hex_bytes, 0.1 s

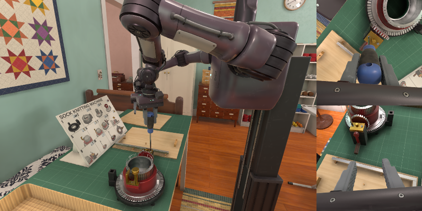R -109 337 892, 4 64 -76, -100 0 -6, 44. L -35 298 671, 0 100 1, -92 0 -39, 33. Base. Camera 560, 0 32 95, 100 0 0

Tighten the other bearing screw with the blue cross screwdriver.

8008008008008008009988018008007F87F3978FFF800800800
